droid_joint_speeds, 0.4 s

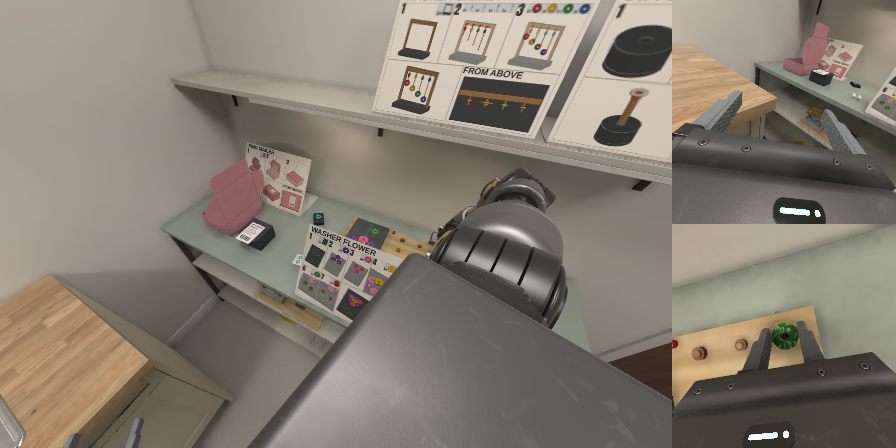R joints -8 79 -60 67 -9 -17 -25, 183 -834 54, 13 -50 -86, -97 -24 0, 36. L joints 15 51 -75 93 38 14 -136, 489 256 162, 82 -58 -7, -58 -81 -5, 110. Torso joints 946. Base. Head -48 45. Camera 104 -61 824, 47 -53 -71, -74 -67 0

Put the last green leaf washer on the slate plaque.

[0.28, 0.09, 0.14, 0.24, -0.29, -0.14, -0.28, 0.73, 0.00, 0.00, 0.00, 0.00, 0.00, 0.00, 0.00, 0.00, 0.000, 0.000, 0.000, 0.000, 0.00, 0.00]
